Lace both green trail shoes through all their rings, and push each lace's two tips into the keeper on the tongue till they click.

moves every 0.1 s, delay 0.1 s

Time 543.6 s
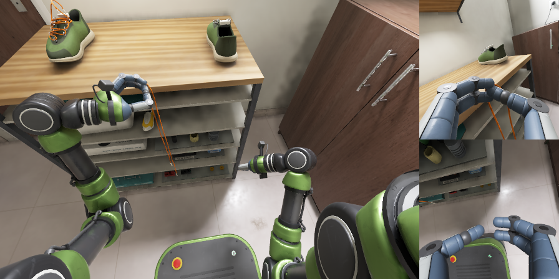C553 R541659332487593535599511506013t500484629i512515631m488514631e550657243 L455574355554504584576540449000t500505628i512499631m488501630e425643282

R501472500e500472500 L500472500e500472499
R500471499e500472501 L500471500e500472500
R500472499e500472500 L500472499e500473500
R500472499e500473500 L500471499e500472500
R500471499e500472501 L500471499e500472500
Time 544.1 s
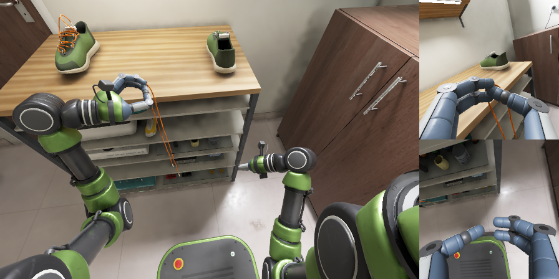C553 R541659332487593535599511506013t500484629i512515631m488514631e550657243 L455574355554504584576540449000t500505628i512499631m488501630e425643282

R500471499e500472501 L500471499e500472500
R500472499e500472501 L501471499e500472500
R500473500e500472500 L501472499e500473499
R500472500e500472500 L501472499e500472499
R500472499e500472500 L500472499e500472499
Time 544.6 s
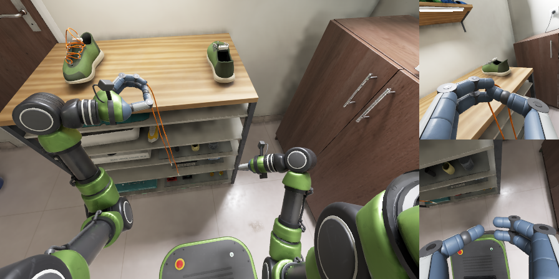C553 R541659332487593535599511507013t500484629i512515631m488514631e550657243 L455574355554504584576540449000t500505628i512499631m488501630e425643282

R500472499e500472500 L500472499e500473499
R501472499e500472500 L500472499e500473499
R501472499e500472500 L500472499e500472499
R500472499e500472500 L500471499e500472500
R500473499e500472500 L500472499e500473499
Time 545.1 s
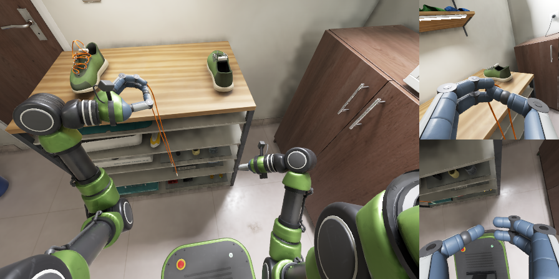C553 R541659332487593535599511507013t500484629i512515631m488514631e550657243 L455574355554504584576540449000t500505628i512499631m488501630e425643281

R500476500e500472498 L500475499e501474497
R500479500e499474497 L500479499e502478495
R500484499e500480498 L500484499e502483496
R500488499e500487499 L501488499e501488498
Re500493500
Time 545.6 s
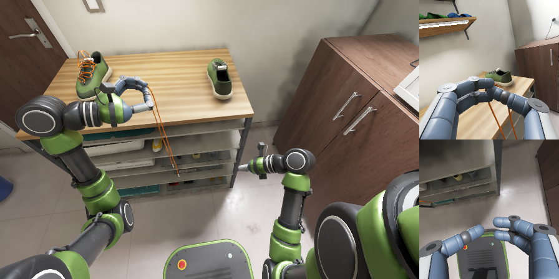C553 R541661332487593535599511506013t500484629i512515631m488514631e550656242 L455575355554504584576540449000t500505628i512499631m488501630e425643280

hold
hold
hold
hold
hold
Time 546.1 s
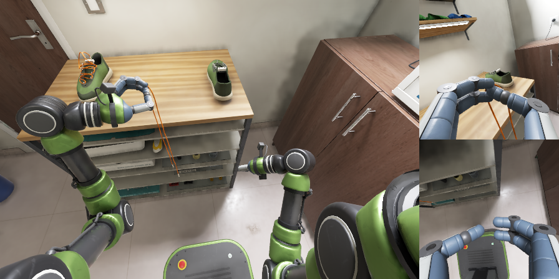C553 R541661332487593535599511506013t500484629i512515631m488514631e550656241 L455576355554504584576540449000t500505628i512499631m488501630e425643280

hold
R500498499 L500498499
R500495499e500497501 L500496499e500497500
R500492499e500493501 L500492499e500493500
R501488500e500489501 L500488498e500489499
